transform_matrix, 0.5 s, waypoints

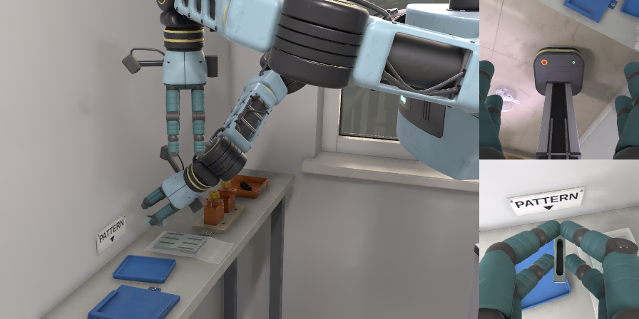R 558 -277 121, 64 -42 -64, -55 -83 0, 0, tips 19 -6 130, 19 8 131, -19 13 131, -19 -12 131. L 485 2 360, 0 0 -100, 0 -100 0, 112, tips 19 66 131, 19 -66 131, -19 -66 131, -19 66 131. Base. Camera 478 938 618, -8 -95 -30, -100 8 1
right matrix: 0.534 -0.553 0.640 0.558 -0.358 -0.833 -0.422 -0.277 0.766 -0.004 -0.643 0.121; gripper: 0.000; thumb: 0.019 -0.006 0.130; index: 0.019 0.008 0.131; middle: -0.019 0.013 0.131; ring: -0.019 -0.012 0.131
left matrix: 1.000 0.000 -0.002 0.485 0.000 -1.000 0.001 0.002 -0.002 -0.001 -1.000 0.360; gripper: 0.112; thumb: 0.019 0.066 0.131; index: 0.019 -0.066 0.131; middle: -0.019 -0.066 0.131; ring: -0.019 0.066 0.131
base: 0.000 0.000 0.000

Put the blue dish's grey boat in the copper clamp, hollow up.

right matrix: 0.201 -0.949 0.244 0.487 -0.601 -0.316 -0.734 -0.390 0.773 0.001 -0.634 0.133; thumb: 0.019 -0.003 0.130; index: 0.019 0.004 0.129; middle: -0.019 0.007 0.129; ring: -0.019 -0.006 0.129
left matrix: 1.000 0.000 -0.002 0.485 0.000 -1.000 0.001 0.001 -0.002 -0.001 -1.000 0.360
